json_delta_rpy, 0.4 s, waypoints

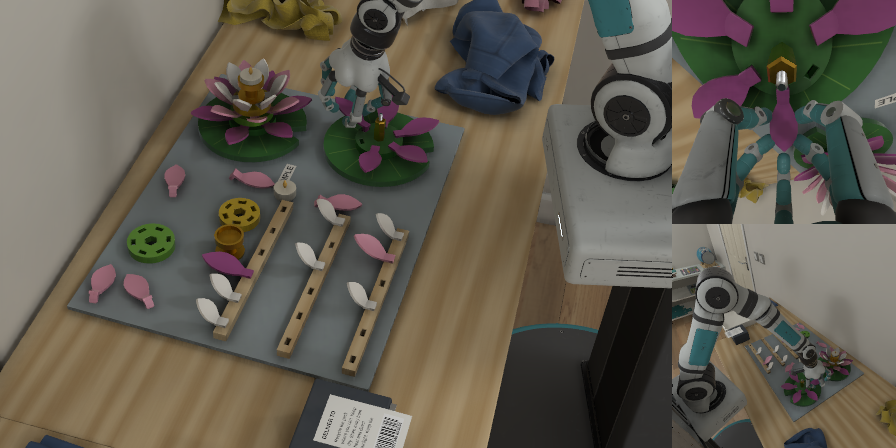R 489 -254 66, 22 -19 -96, 97 -10 24, 45, tips 0 -35 145, 33 -11 146, 11 16 145, -22 30 147, -18 -6 146. Base. Camera 488 1230 1246, 0 -71 -71, -100 -3 3

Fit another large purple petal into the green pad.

{"arm": {"position": {"x": -0.2, "y": 0.2, "z": -6.2}, "grip": 0.19, "thumb": {"thumb_x": 0.0, "thumb_y": 2.8, "thumb_z": -1.0}, "index": {"index_x": -4.7, "index_y": 2.2, "index_z": -0.9}, "middle": {"middle_x": -2.3, "middle_y": -5.6, "middle_z": -2.9}, "ring": {"ring_x": 0.1, "ring_y": -0.3, "ring_z": -0.1}, "little": {"little_x": 6.3, "little_y": 1.5, "little_z": -2.9}}, "base": {"forward": -0.2, "left": -0.2, "turn_left": 0.0}}
